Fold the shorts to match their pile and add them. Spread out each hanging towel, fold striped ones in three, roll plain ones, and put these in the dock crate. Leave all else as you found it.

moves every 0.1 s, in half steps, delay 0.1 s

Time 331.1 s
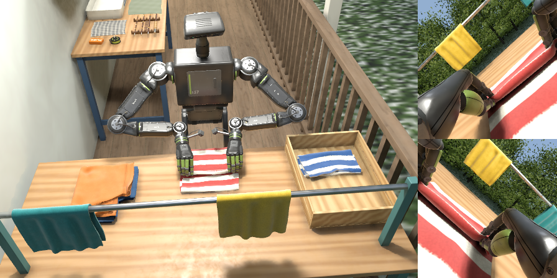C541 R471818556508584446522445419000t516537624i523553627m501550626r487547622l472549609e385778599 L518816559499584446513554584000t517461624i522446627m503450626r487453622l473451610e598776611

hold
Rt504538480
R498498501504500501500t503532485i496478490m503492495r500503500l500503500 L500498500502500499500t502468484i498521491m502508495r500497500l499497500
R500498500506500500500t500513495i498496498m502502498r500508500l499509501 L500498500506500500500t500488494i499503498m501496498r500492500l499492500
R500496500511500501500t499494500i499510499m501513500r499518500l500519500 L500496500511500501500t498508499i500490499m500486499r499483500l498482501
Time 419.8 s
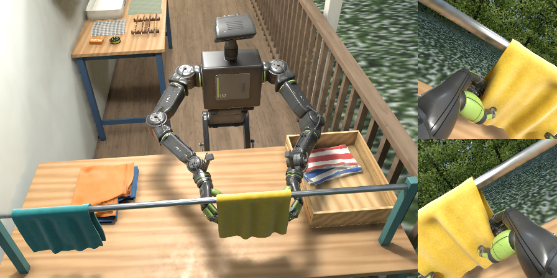C541 R512771462581538455454492411035t515522624i521572625m504572625r487572622l472574609e439751566 L555772463425538446445508583035t515478624i521428625m504428625r488428622l472425609e608765579

R497522518504500499500 L497524518505500503500
R500522519 L498526520e507512508
R500522519504500499500 L498522520503500501500
R500520521 L500524521505500503500
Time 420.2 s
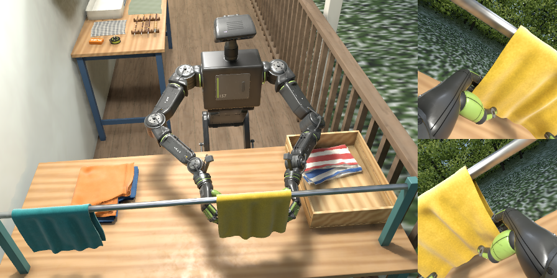C541 R512775465581539456454494411035t515522624i521572625m504572625r487572622l472574609e437754567 L555777466425539447444506583035t515478624i521428625m504428625r488428622l472425609e610768581

R498520521504500499500 L498522521
R497520524506500498500 L499522523503500501500
R496516522 L499522523505500503500
R498512520502500499500 L500516521
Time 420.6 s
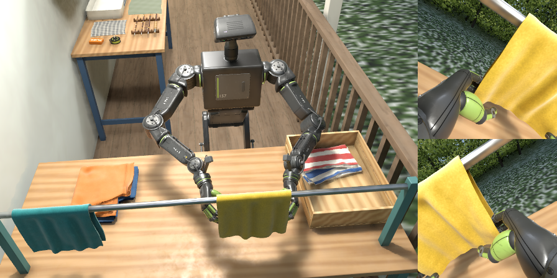C541 R512780469581539457454498411035t515522624i521572625m504572625r487572622l472574609e434757569 L555782470424539448444502583035t515478624i521428625m504428625r488428622l472425609e612772584

R498508515502500499500 L498508515
L499504509
R501500504
hold
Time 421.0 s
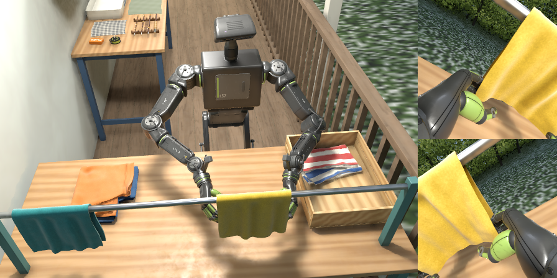C541 R512781471581539457454498411035t515522624i521572625m504572625r487572622l472574609e433758570 L555784472424539448444501583035t515478624i521428625m504428625r488428622l472425609e613774585

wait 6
Rt500506500i500495500m500495500r500495500l500495500 L501496502t500494500i500505500m500505500r500505500l500505500
R498496501
Ri500495500m500495500r500495500l500495500 L502496499i500505500m500505500r500505500l500505500
R498496501t500505500i500495500m500495500r500495500l500495500 Lt500495500i500505500m500505500r500505500l500505500
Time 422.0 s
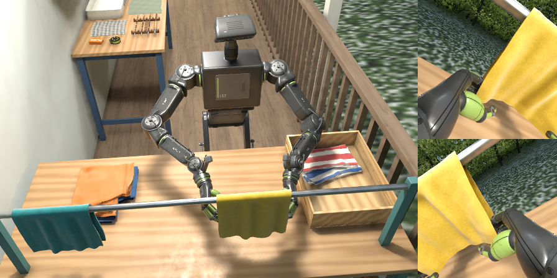C541 R511781470581539457454498411024t515528624i521567625m504567625r487567622l472569609e433758570 L555784472424539448444502583025t515473624i521433625m504433625r488433622l472430609e613774585

Rt500504500i500495500m500495500r500495500l500495500 L500496500t500496500i500505500m500505500r500505500l500505500
R500496500t500504500i500495500m500495500r500495500l500495500 L501496502t500496500i500505500m500505500r500505500l500505500
R500496500t500504500i500495500m500495500r500495500l500495500 L501496502t500496500i500505500m500505500r500505500l500506500
R500496500t500504500i500495500m500495500r500495500l500495500 L502496499t500496500i500505500m500505500r500505500l500506500
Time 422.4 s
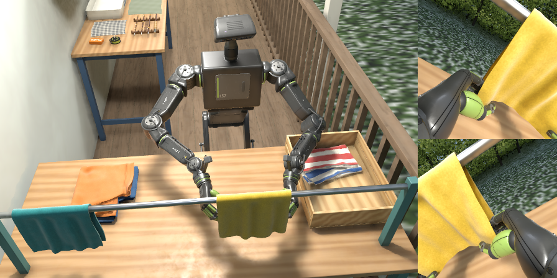C541 R511781470581539457454499411014t515532624i521561626m504561625r487561622l472563609e433757570 L555783471424539448444502583015t515468624i521439625m504439625r488439622l472436609e613773585

R498496501t500504500i500495500m500495500r500495500l500495500 Lt500496500i500505500m500505500r500505500l500506500
R498496501t500505500i500494500m500495500r500495500l500495500 L501496502t500495500i500505500m500505500r500505500l501506500
R497496499t499505500i500494500m500495500r500494500l500495500 L501496502t500495500i500505500m500505500r500505500l501506500
Rt499505500i500494500m500495500r500494500l500495500 L502496499t500495500i500506500m500505500r500505500l500506500
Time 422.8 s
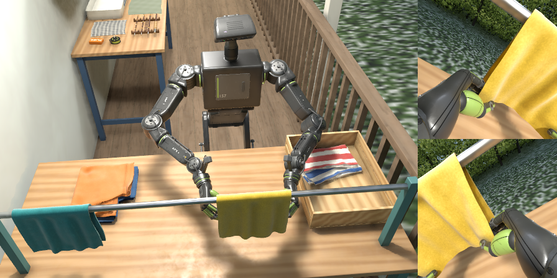C541 R511781469581539457454498411002t515537625i521555626m504555626r487555622l472557609e433757570 L556783471424539448444501583003t515463625i521445626m504445626r488445622l473444609e613773585

R498496501t500505500i500494499m500495500r500494500l500495500 L502496499t500495500i500506500m500505500r500505500l500506500
R498496501t500507499i500493498m500494499r500494500l501495500 Lt500493500i500507499m500506500r500505500l500505500
Rt500505499i500493498m500493499l501495500 L501496502t500492499i500507498m500507499r500505500
Rt501518494i499490497m500494497 Lt501486496i499508497m501505498
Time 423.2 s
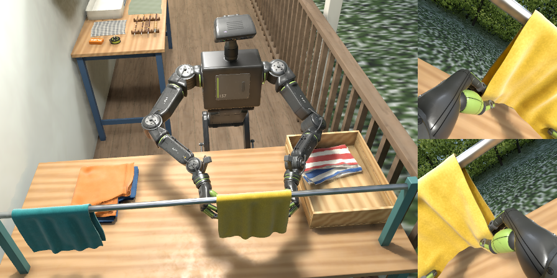C541 R511780469581539457454498411000t515537626i522553626m504552627r487548622l472551609e433757570 L556783470424539448444501583001t515464626i521447626m503447628r487451622l472450610e612772584

Rt503533485i498482492m501491494 Lt503470488i498517493m501509494
Rt505545476i497476488m502488492 Lt505458478i497524489m502513492
Rt505543476 Lt506456476i497526488m501515492
hold
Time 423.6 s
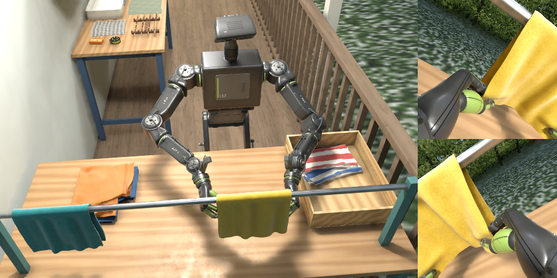C541 R511780469581539457454498411000t517539625i521552626m509553626r487547622l473549609e433757570 L556783470424539448444501583000t516462626i522448626m508448627r488453622l472451609e612772584

hold
hold
hold
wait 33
R499492511508500498500 L499490511508500504500
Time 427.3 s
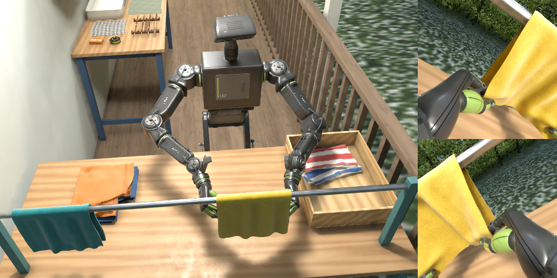C541 R511780469581539457454498411000t518539625i521552626m509553626r487547622l473549609e433757570 L556783470424539448444501583000t516462626i522448626m509448627r488453622l472451609e612772584

R498486520515498493500e489464497 L500484521515500508500
R495474531522498491500e479444500 L502472533522502510500
R494468542529498491500e474432504 L501466544527502513500
R495464544532496490500 L500460548529502514500
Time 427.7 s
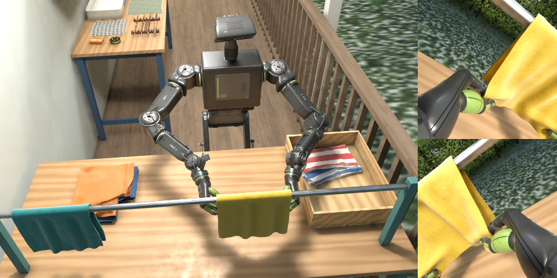C541 R510777474584540463455512412000t518539625i521552626m509553626r487547622l473549609e428746570 L556779475421541454445487583000t516462626i522449626m509448627r488453622l472451609e618768585

R495462544532496488500 L500458546532504515500e523460499
R495458544529500487500 L499452544528500516500e521462502
R497458543527504487500m496486493 L499452544524496518500
R496456541525506486500 L499450542522494518500
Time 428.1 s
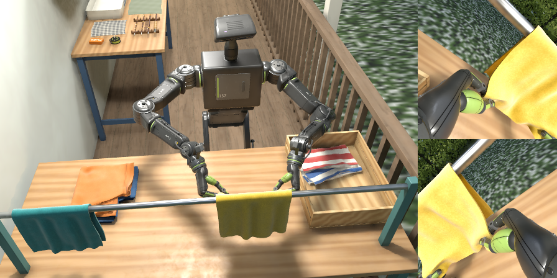C541 R509769483588540472457536417000t517539625i521552626m509553626r487547622l473549609e423736573 L556770486417540462448464577000t515462626i522449626m509448627r488453622l472451609e623761587

R498452540522506485500 L500446540522494516500
R497450537523506487500i497475488 L499444538522494516500
R498446534521504487500 L498444534519494515500
R497444532516504491500t505540477e489472512 L499442532514496510500
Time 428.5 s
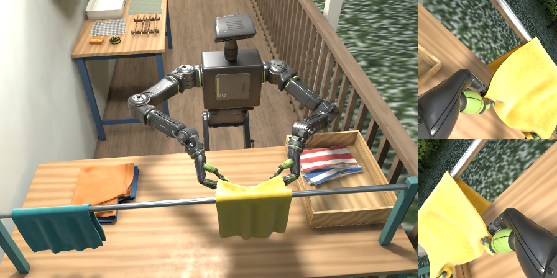C541 R508759491590535474458554427000t516541625i522552626m502548624r487547622l473549609e420731576 L556759494414535464450445567000t515462626i522449626m509448627r488453622l472451609e626756587

R497444530509504495500e491470511 L499440530508498506500m496514492
R498440526506502498500 L500440527506498505500
R497438524506502498500 L499440523505498503500
R499438523506502498500 L498438521505498503500
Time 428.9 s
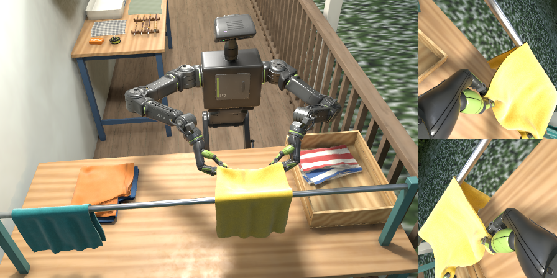C541 R508747497591533474458561432000t516541625i522552626m502548624r487547622l473549609e418725578 L556747500413533464451439562000t514462626i522449626m506447627r488453622l472451609e627750586

R499438523506502498500 L498436521505498503500e498462492
R498438521506500498500 L498438521505498503500
R500436521506500498500 L500438521505500503500
R501438523 L498438521
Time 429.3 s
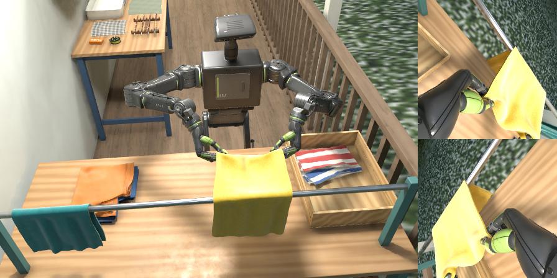C541 R507734501591533475459564436000t516541625i522552626m502548624r487547622l473549609e418720579 L555733504413533464451436558000t514462626i522449626m506447627r488453622l472451609e626743585

R499436523e504472507 L498438521
R498436521499502498500e503470510 L496436522500500500500
R498436521e505470509 L496436522
R498438521 L498436521
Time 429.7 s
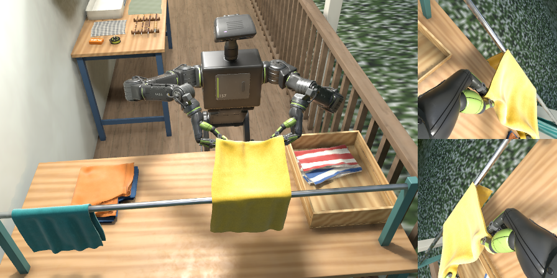C541 R507720505591533474458565437000t516541625i522552626m502548624r487547622l473549609e419713581 L555720508413533464451435558000t514462626i522449626m506447627r488453622l472451609e624735584

R498438521498498501500 L500438521498500501500
R500438521 L500436521
R500438521 L498438520
R500436521 L498436520
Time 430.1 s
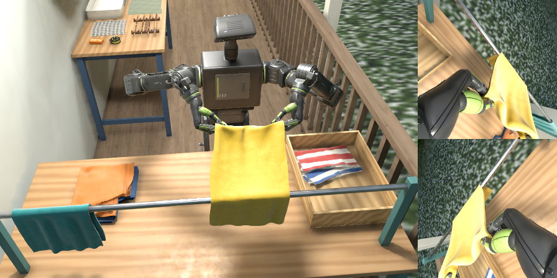C541 R507707510591533474459565436000t516541625i522552626m502548624r487547622l473549609e421708583 L555707512413533464451435558000t514462626i522449626m506447627r488453622l472451609e622728583

R498436521497500499500 L498436521498500501500
R498436521 L498438521496500499500e490458503
R498438521496500499500 L498438521
R500438521 L500436521496500501500
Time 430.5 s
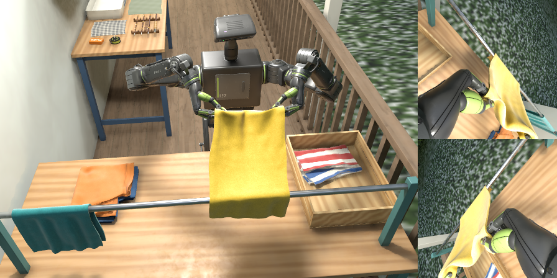C541 R507693513591532474459564435000t516541625i522552626m502548624r487547622l473549609e423703584 L555694516413533463451436559000t514462626i522449626m506447627r488453622l472451609e620719583

R500438521496500499500e516468510 L498438520496500499500
R500436521496500499500 L498438520496500499500
R496438522496500499500 L498438521494500500500
R498438521494500500500 L498436521494500500500
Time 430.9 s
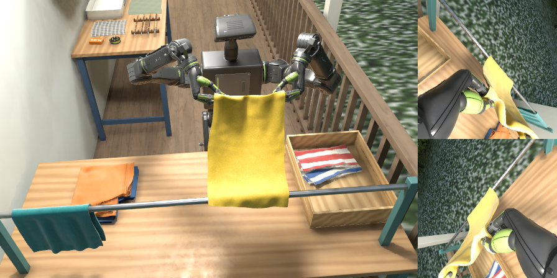C541 R506680517591531473459562433000t516541625i522552626m502548624r487547622l473549609e426696586 L554680520413532462451438561000t514462626i522449626m506447627r488453622l472451609e616711584

R498436521494500500500 L500438521494500500500
R498438521494500500500 L498438521494500500500
R499440523494500500500 L498440521494498500500
R500452521496502499500 L498450521
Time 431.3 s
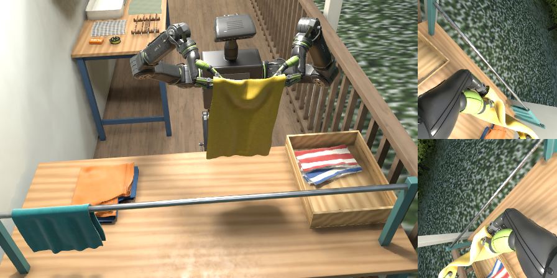C541 R506667522591530472459559431000t516541625i522552626m502548624r487547622l473549609e430690588 L554667524413530461451441564000t514462626i522449626m506447627r488453622l472451609e612702586

R499466517496500499500 L499466517496500501500
R499480509 L501482510
L499494504498500501500
hold
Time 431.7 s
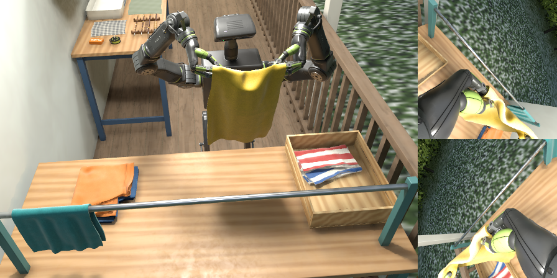C541 R506661524591529471459558429000t516541625i522552626m502548624r487547622l473549609e431688589 L554661527413529460451442565000t514462626i522449626m506447627r488453622l472451609e611699587

L501498502
hold
Rt504538480i497477489m503492496r500501500l499501500 Lt506459478i497523489m499513493r500499500l500499500
R499500504t502522490i498491496m502500498r500507500l499506501 L501498504t504474488i498509496m499504496r499493501l499495500
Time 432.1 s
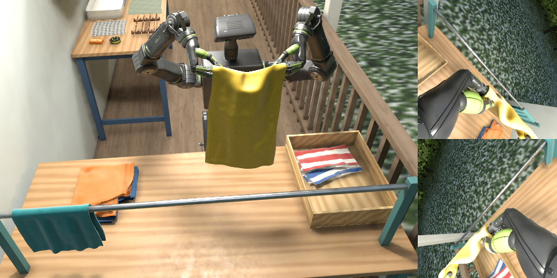C541 R506661524591529471459558429000t516541625i522552626m502548624r487547622l473549609e431689589 L554661527413529460451442565000t514462626i522449626m506447627r488453622l472451609e611699587

R497500503t500498498i499506499m500512500r500513501l499515501 L503500503t502498497i499494499m498492498r499482502l499485500
R496500501t499486499i499513499m500514500r500520501l500517500 Lt501510499i500486500m498489498r500483500l500482500
R497500503t499483500i499513499m500516501r500514500l500510499 L503500503t502513499i500483500m498488499l501487500
R497500503t499485501i500511499m501512501l501506499 L503502503i500488499r501495498l501493500
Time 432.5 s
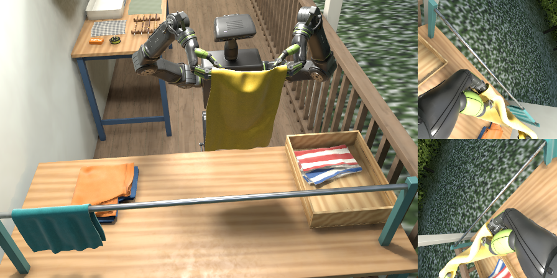C541 R505662524591529471459558429010t515536623i521561625m504560624r487563623l472564610e431689589 L554661527413529460451442565011t515465624i521440626m505438625r487436623l472435610e611700587

R497500503t500494501m500505501l501504500e495498506 Lt500505500i500496499m500497500
Rt500499500i501500500 Li500501500m500500501r500499500
Rt500501500m500499500 L501498502
Ri500498501m500499500
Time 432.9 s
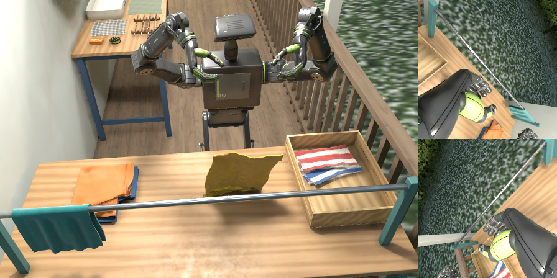C541 R505662524591529471459557429027t515526624i521568625m504568626r487567622l473569609e430689590 L555662527413529460451442565026t515473624i521432625m504433625r488433621l472431610e612700587

Li500501500
hold
hold
hold
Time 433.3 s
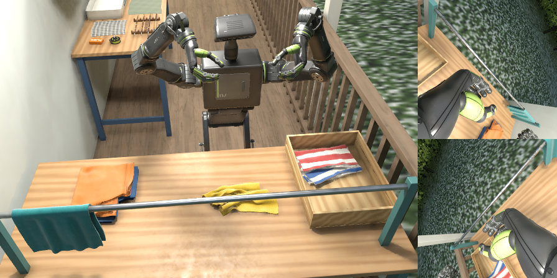C541 R505662524591529471459558429025t515527624i521567626m504567626r487567622l473569609e430689590 L555662527413529460451442565025t515473624i521433626m504433626r487433622l472431610e612700587

hold
R501500502t500499500i500501499m500501499r500501500l500501500 L501500504t500501501i500499500m500499500r500498500l500498500
R498514501496502499500t500489500i500510499m500511499r500511500l500511500 L503514501497500499500t500510501i500489500m500489500r500489500l500489500
R497532499494502500500m500511500 L504532499493500498500t500510500
R496554495490502501500 L505554496489498497500e542550500
R496568493485504500500 L506568494487498498500e549560504
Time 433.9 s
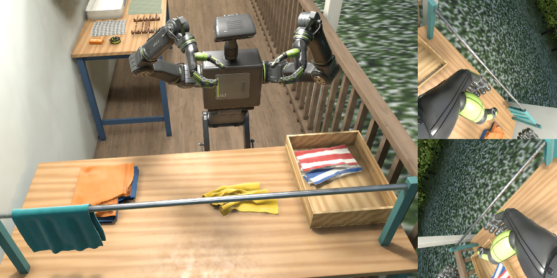C541 R504669523591528469458554427045t515517624i521576625m504577625r487577622l473579610e425693590 L556669526414528458449446567044t515482625i521423626m504423626r487423622l472421610e617707587

R494574494484504501500 L509576495485498498500
R494576495485502500500 L509576495484498497500
R496578495485502500500 L509576495486498496500
R496576493486502502500e466538506 L507574496487498498500
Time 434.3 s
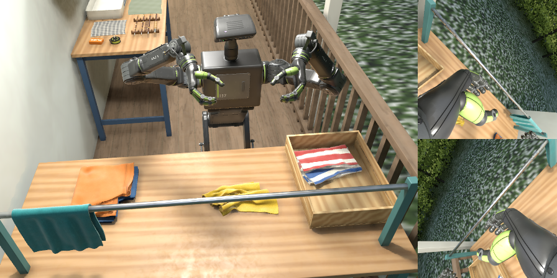C541 R503686521590524463456545422046t515516624i521577625m504578625r487578622l473580609e415704591 L557686524415525453447455572046t515483624i521423626m504423626r487422622l472421610e627721588

R498576492486504502500e471536507 L509576495487498498500
R498574494486502502500e475536506 L509576495486500496500
R501574496484496509500 L509576495486504488500
R500572494483492518500 L511572495485508479500
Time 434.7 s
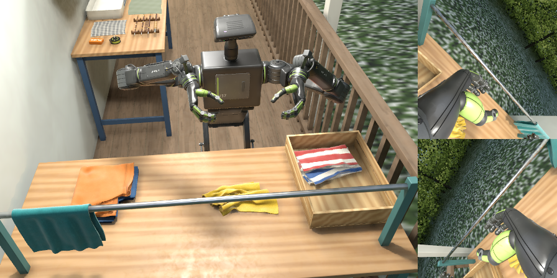C541 R503702519589523461455534418046t515516624i521577625m504578625r487578622l473580609e409711592 L559702522416523451446466577046t515483624i521423626m504422626r487422622l472421610e634734593

R501574491482490524500 L512572492486510475500
R501572489482490524500 L512572490485512473500
R501572491482488524500e491524499 L512572492485512473500e523530528
R500572492483488526500 L513572494485512473500e520524531
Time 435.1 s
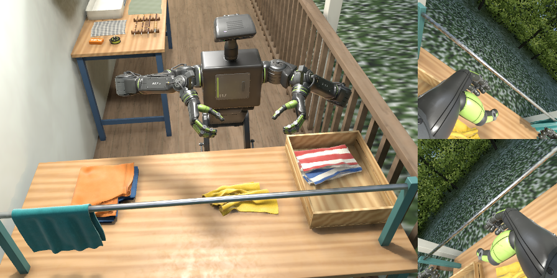C541 R503719516587534464458515411046t515516624i521577625m504578625r487578622l473580609e407718592 L562719520418535455448485584046t515483624i521423626m504422626r487422622l472421610e640743599

R500572492483488526500 L511572495485512473500
R502574493482488524500 L508574493485512473500
R502574493482490524500 L506572494485512473500
R500572494483490526500e498522494 L503572497487512473500
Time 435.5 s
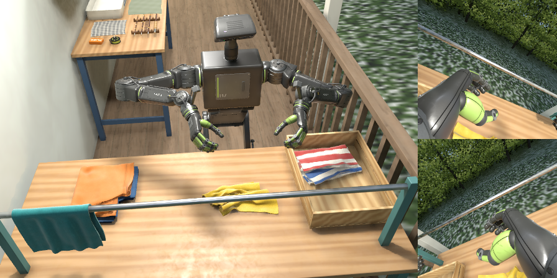C541 R503736514583546467465495406046t515516624i521577625m504578625r487578622l473580609e406725591 L564736518422546458455505589046t515483624i521423626m504422626r487422622l472421610e643749605

R501560497488488529500e501508496 L501562497491512471500
R502550499494488529500e505496494 L499550498497512470500
R504544499497488530500 L499544498501510468500
R504540499499490532500 L497540499503510470500
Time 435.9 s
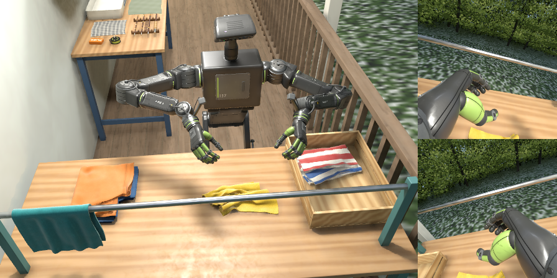C541 R504749514574561471476483404046t515516624i521577625m504578625r487578622l473580609e407725589 L564749517431562462465518592046t515483624i521423626m504422626r487422622l472421610e643750606

R506540498501490531500 L496542499505512469500
R506540498501490531500 L496540499505512469500
R508540500499488532500 L496538499504510467500
R508540500500488534500 L494540500504510467500
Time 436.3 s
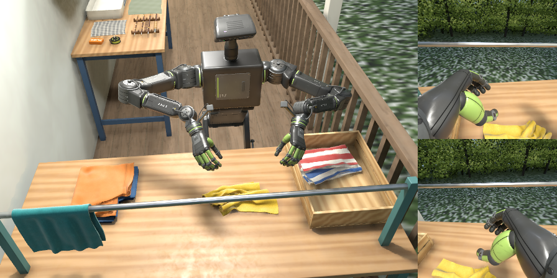C541 R505759513559577477489479403046t515516624i521577625m504578625r487578622l473580609e411722586 L564759517445578470478521595046t515483624i521423626m504422626r487422622l472421610e641750603

R509540501502490533500e531478478 L493540498505512469500
R511540501501490531500e533478477 L493540498505512469500
R513540500499488532500 L492540500504512467500
R510540499499488532500 L492542500504510467500e482492474
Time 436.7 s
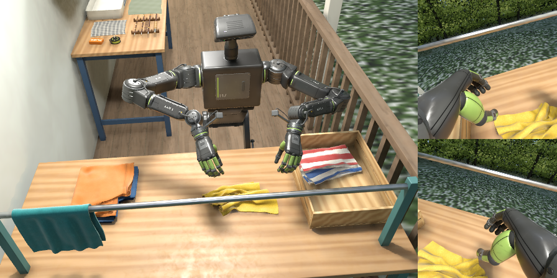C541 R506769513541589482503479402046t515516624i521577625m504578625r487578622l473580609e417718581 L563769516463590477492521597046t515483624i521423626m504422626r487422622l472421610e638749598

R511540501499490532500 L492540500505510469500
R511542503499490532500 L492540500505512469500
R513540502502488533500 L490540501503512468500
R513540502501488531500e549488474 L488540502503512470500
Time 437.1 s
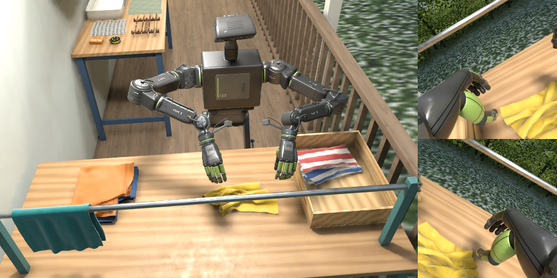C541 R508779513519597485516482403046t515516624i521577625m504578625r487578622l473580609e426716575 L562779516484597483505518598046t515483624i521423626m504422626r487422622l472421610e634748593

R509532501499492525500e540488481 L492532500503508476500
R507522502499494517500 L494524500503506482500
R503510503499498509500 L495512504501504489500
hold
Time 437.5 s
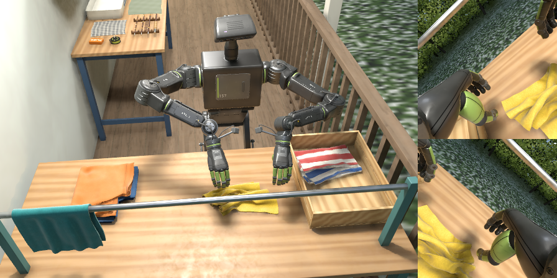C541 R509784513506599485523484404046t515516624i521577625m504578625r487578622l473580609e432714572 L562785516497599485512515598046t515483624i521423626m504422626r487422622l472421610e630749590

R499498504500500500500 L499496503500500500500
hold
hold
hold
hold
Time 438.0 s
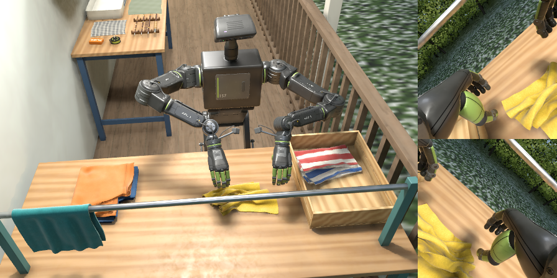C541 R509784513506599485523484404046t515516624i521577625m504578625r487578622l473580609e432714572 L562785516496599485512515598046t515483624i521423626m504422626r487422622l472421610e630749590

R498498501
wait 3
R503504497502500499500t501505500i500499500m500499500r500497500l500497500 L497504499t500496500i500502500m500502500r500503500l500503500
R506510492502498499500t501517497i500493499m500496499 L496510493503500501500t501487498i500507499m500504499
R508518487504498499500t501507499i500497500m500498499 L496518487503502503500t500494499i500503499m500502499
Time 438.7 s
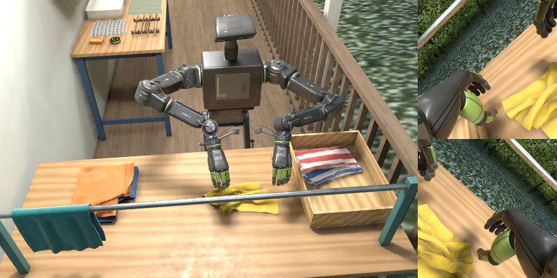C541 R509785512507599486523485404043t515518624i521576625m504577625r487577622l473578609e433715571 L561785515496599485512515598043t515482624i521423626m504423626r487424622l472422610e630749589

R512524484506498498500t501517496i500491499m500494499 L495524483503502503500t500502500i500501500m500501500
R513524481505498496500t499492502i500502501m500499501 L495526483505502503500
R513524481503498497500m500500501 L493524483506502505500
R511524482503498497500 L493524483
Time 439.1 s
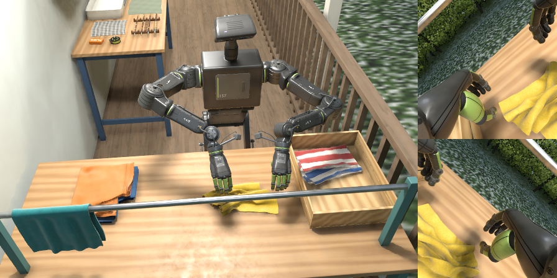C541 R512791508508599490524488404029t515528623i521571625m504573625r487575622l473577609e437719569 L560791511494599489513512598040t515480624i521426625m504425625r487425622l472423610e627752587

R514526483505498496500 L493526483503502503500
R513524481505498496500 L493526483505502503500
R513526481504498499500e526514488 L493524483506502505500
R511524482504498499500 L493524483504502505500
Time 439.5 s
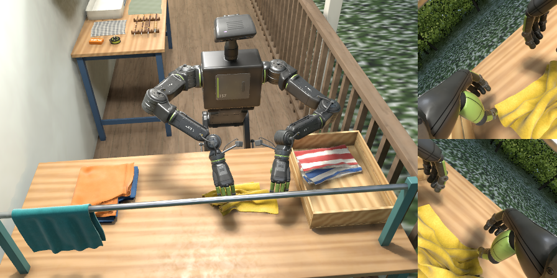C541 R515797504511599494526492404039t514520625i521574625m504574625r487575622l473577609e441723566 L558797507491599493514508599040t515481624i521426625m504425625r487425622l472423610e624754585

R513524481505498496500 L495524483503502503500
R513524481505498496500 L495524483503502503500
R511526482503498497500 L493526483503502503500e481506487
R510526484503498497500 L493526485503500503500
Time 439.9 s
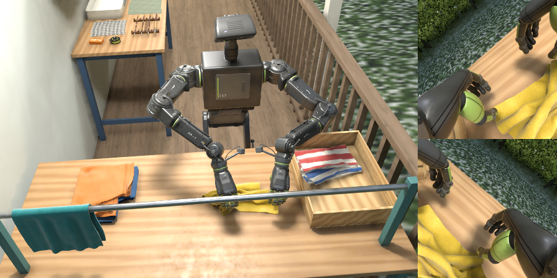C541 R518803499513599499528495404039t514519625i521574625m504574625r487575622l473577609e446728564 L557804503488599497516505599040t515481624i521426625m504425625r487425622l472423610e621756583

R510528491 L495526491503500503500
R508528498 L496528499
R502532506500500500500 L495528504
R500532508e508516498 L496528508
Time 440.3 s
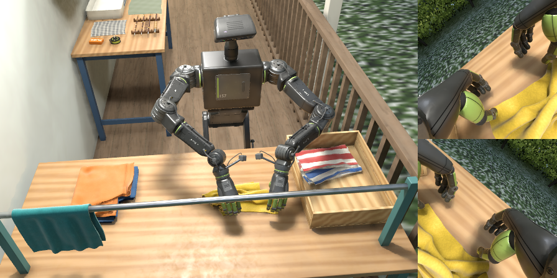C541 R520810498513599500528496404039t514519625i521574625m504574625r487575622l473577609e448733562 L556809502486599499516504599040t515481624i521426625m504425625r487425622l472423610e619759583

R503534510 L496530508
R503532510 L496530508
R500530515 L496528508
R497518524 L497518505
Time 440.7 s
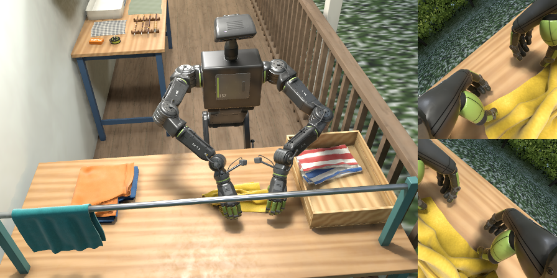C541 R521817499514599500528496404039t514519625i521574625m504574625r487575622l473577609e449736562 L555816503486599499516504599040t515481624i521426625m504425625r487425622l472423610e618763584

R496510533 L499508504
R497504530 L499504504
R499502523 L499502504
hold
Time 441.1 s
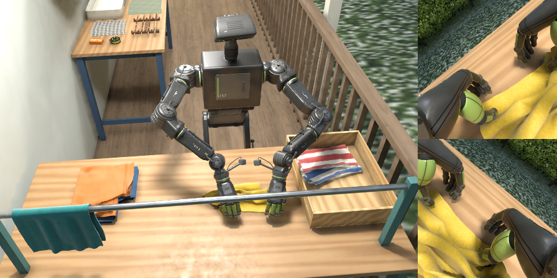C541 R520820505514599500528496404039t514520625i521574625m504574625r487575622l473577609e446738563 L555819503486599498516504599040t515481624i521426625m504425625r487425622l472423610e618764584

L499498503
hold
hold
R499498503 L499498503
R501508504 L499506503
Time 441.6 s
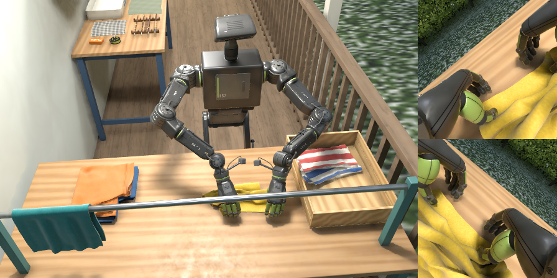C541 R520820506514599500528496404039t514520625i521574625m504574625r487575622l473577609e446738563 L555819503486599498516504599040t515481624i521426625m504425625r487425622l472423610e618764584

R501518504 L496516501
R503516501 L496516501
R501510502 L498508501
Rt501500500 L499508503
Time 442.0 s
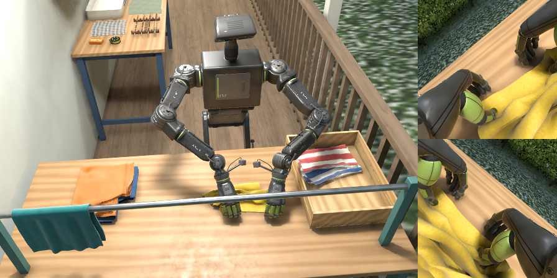C541 R521822506514599500528496404040t514519625i521574625m504574625r487575622l473577609e447740563 L555821503486599498516504599041t515481624i521426625m504425625r487425622l472423610e617765584

Lt501499501
hold
L501506502
Rt502500500
hold
